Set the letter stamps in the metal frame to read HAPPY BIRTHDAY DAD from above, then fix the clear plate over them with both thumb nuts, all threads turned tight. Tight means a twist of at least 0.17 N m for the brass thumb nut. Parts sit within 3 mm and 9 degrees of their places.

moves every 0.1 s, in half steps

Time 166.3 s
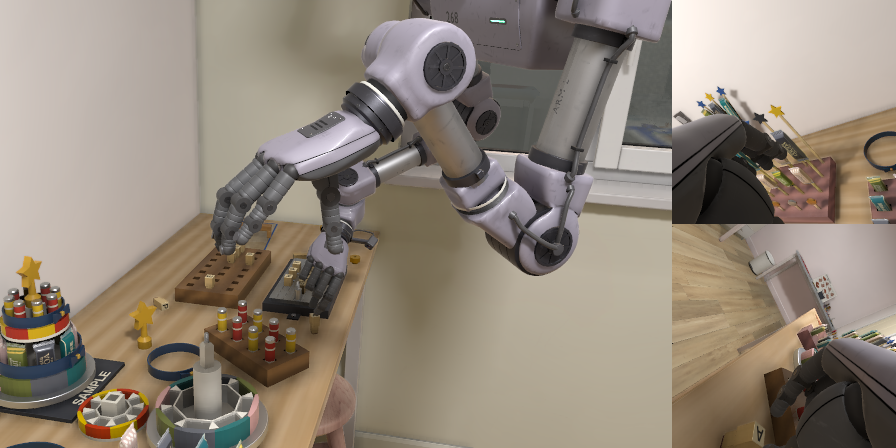C520 R498641528464591480508482402013t515527624i522566626m505543574r489540566l473538559e574555582 L492558397484599494592517535096t515512623i526395624m505394625r484394622l460398603e568569443

R484494501522502445500
R486498501520502453500
R490500502515500463500
R496500502507500478500
R498500500
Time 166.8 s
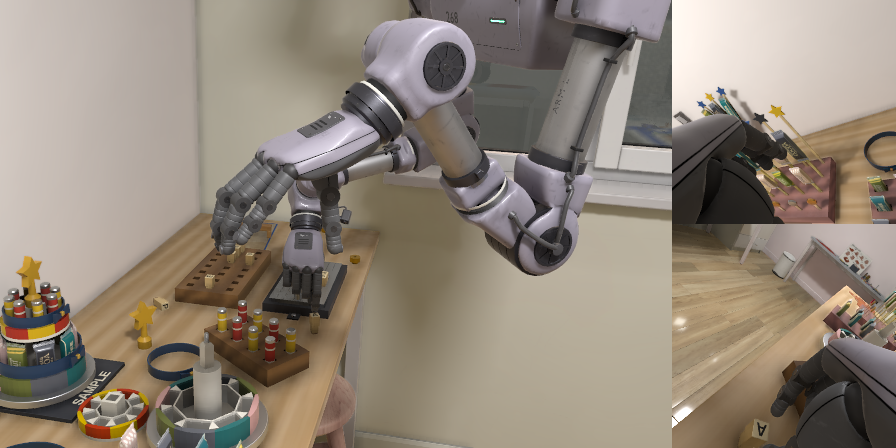C520 R496640529501600495503495400013t515527624i522566626m505543574r489540566l473538559e563562576 L491558397484599494592517535096t515512623i526395624m505394625r484394622l460398603e568569443

hold
hold
hold
hold
R504508496502504500500
R506518490502506500500
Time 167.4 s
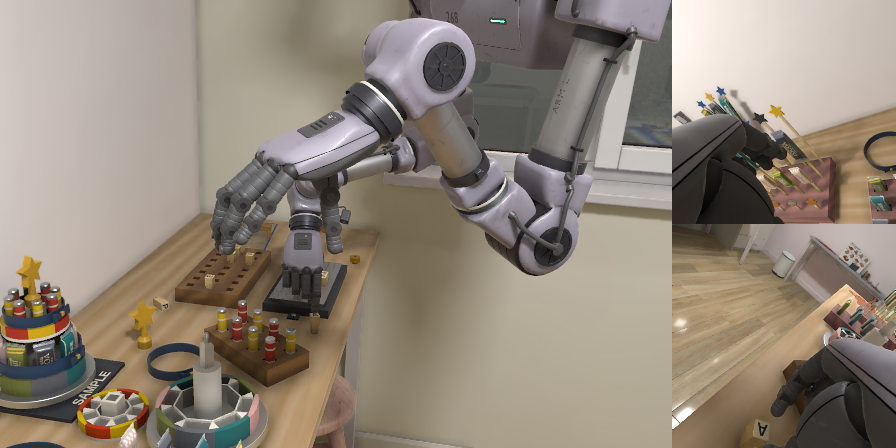C520 R496641529501600495502495400013t515527624i522566626m505543574r489540566l473538559e564562575 L491558397484599494592517535096t515512623i526395624m505394625r484394622l460398603e568569443

R506522490500504500500
R502520496
R500516500500502500500
R500510500
hold
